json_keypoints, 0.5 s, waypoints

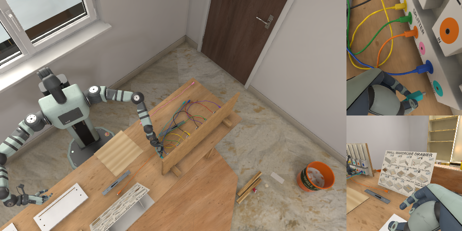R 497 -325 236, -32 72 -62, 91 41 1, 15, tips 12 20 105, 12 59 105, 5 37 62, -8 34 55. L 598 427 61, 73 -34 -60, 25 -68 69, 1, tips 15 -30 104, 13 -50 105, 6 -38 53, -8 -36 47. Base. Camera 1157 87 1892, -38 29 -88, 53 84 5
{"right": {"points": [535.0, -411.3, 310.1, 481.0, -332.4, 235.4, 513.3, -318.0, 235.7], "thumb": [12.1, 19.9, 104.6], "index": [12.3, 59.1, 105.4], "middle": [5.5, 36.7, 62.0], "ring": [-8.4, 33.7, 55.1]}, "left": {"points": [510.5, 468.0, 132.9, 600.4, 419.7, 68.9, 595.1, 434.3, 54.0], "thumb": [14.9, -29.6, 104.1], "index": [13.1, -49.6, 105.5], "middle": [5.5, -37.8, 53.4], "ring": [-8.3, -35.7, 47.4]}, "base": [0.0, 0.0, 0.000]}

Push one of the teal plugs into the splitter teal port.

{"right": {"points": [534.2, -411.1, 310.7, 480.3, -332.3, 235.8, 512.5, -317.9, 236.1], "thumb": [11.9, 20.0, 104.4], "index": [12.1, 58.6, 105.3], "middle": [5.4, 36.0, 62.6], "ring": [-8.4, 33.7, 55.2]}, "left": {"points": [526.1, 469.1, 129.4, 616.3, 422.5, 64.6, 610.9, 436.2, 50.5], "thumb": [14.8, -36.5, 102.2], "index": [14.1, -41.5, 103.5], "ring": [-8.3, -36.5, 47.7]}, "base": [0.3, 0.0, 0.000]}
